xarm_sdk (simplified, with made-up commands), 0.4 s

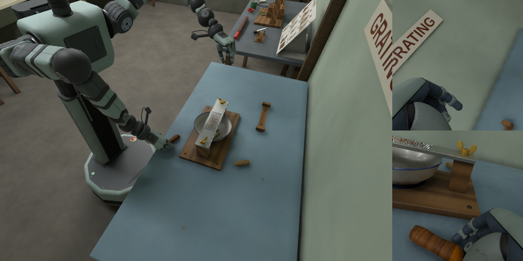R 493 12 12, 7 57 -82, 99 -14 -1, 19, tips 13 17 105, 12 61 105, 5 36 62, -9 34 55. L 559 348 271, 40 -11 -91, -88 24 -42, 25, tips 12 -13 105, 13 -65 105, 5 -36 62, -9 -34 56. Base. Camera 918 -396 751, -38 54 -75, 81 58 1
right.set_servo_cartesian([492.7, 11.9, 12.2, -179.1, -34.8, 81.5])
right.set_gripper_position(200)
right.move_thumb(12.7, 17.3, 104.8)
right.move_index(12.5, 61.4, 105.1)
right.move_middle(5.1, 36.3, 62.0)
right.move_ring(-8.5, 34.1, 55.1)
left.set_servo_cartesian([559.3, 348.0, 270.9, -155.4, 0.1, -105.4])
left.set_gripper_position(267)
left.move_thumb(12.4, -12.9, 104.6)
left.move_index(12.8, -65.2, 104.9)
left.move_middle(5.1, -36.5, 62.2)
left.move_ring(-8.6, -33.7, 55.7)
base.move(0.0, 0.0, 0.0)

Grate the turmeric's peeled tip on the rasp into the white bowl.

right.set_servo_cartesian([492.2, 11.6, 11.5, -179.1, -34.8, 81.5])
right.set_gripper_position(95)
right.move_thumb(12.6, 24.7, 104.9)
right.move_index(12.6, 54.4, 105.3)
right.move_middle(5.1, 36.3, 62.1)
right.move_ring(-8.6, 34.1, 55.2)
left.set_servo_cartesian([559.5, 348.1, 270.7, -155.4, 0.2, -105.4])
left.set_gripper_position(265)
left.move_thumb(12.3, -12.9, 104.5)
left.move_index(12.4, -65.4, 105.0)
left.move_middle(5.1, -36.5, 61.6)
left.move_ring(-8.7, -33.7, 55.3)
base.move(0.1, 0.0, 0.0)
